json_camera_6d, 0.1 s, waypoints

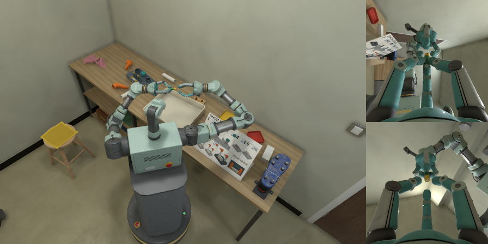R -18 -221 1525, -99 1 13, -10 61 -78, 26, tips 0 -21 147, 18 10 147, -19 11 146. L -90 -221 1535, 98 2 -18, -1 -99 -13, 8, tips 0 11 145, 11 -6 146, -10 -6 146. Base. Camera 1429, 5 -66 -75
{"right": {"position": [-0.018, -0.221, 1.525], "rotation": [0.090, 0.789, 0.608, -0.098, 0.614, -0.783], "gripper": 0.026, "thumb": [0.000, -0.021, 0.147], "index": [0.018, 0.010, 0.147], "middle": [-0.019, 0.011, 0.146]}, "left": {"position": [-0.090, -0.221, 1.535], "rotation": [0.178, -0.126, 0.976, -0.006, -0.992, -0.127], "gripper": 0.008, "thumb": [0.000, 0.011, 0.145], "index": [0.011, -0.006, 0.146], "middle": [-0.010, -0.006, 0.146]}, "base": [0.000, 0.000, 0.000]}

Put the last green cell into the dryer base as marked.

{"right": {"position": [-0.018, -0.222, 1.526], "rotation": [0.091, 0.789, 0.607, -0.097, 0.614, -0.783], "gripper": 0.026, "thumb": [0.000, -0.021, 0.147], "index": [0.018, 0.010, 0.147], "middle": [-0.019, 0.011, 0.146]}, "left": {"position": [-0.091, -0.222, 1.536], "rotation": [0.180, -0.125, 0.976, -0.006, -0.992, -0.125], "gripper": 0.011, "thumb": [0.000, -0.007, 0.134], "index": [-0.015, 0.008, 0.127], "middle": [0.016, 0.007, 0.128]}, "base": [0.044, 0.043, -0.176]}
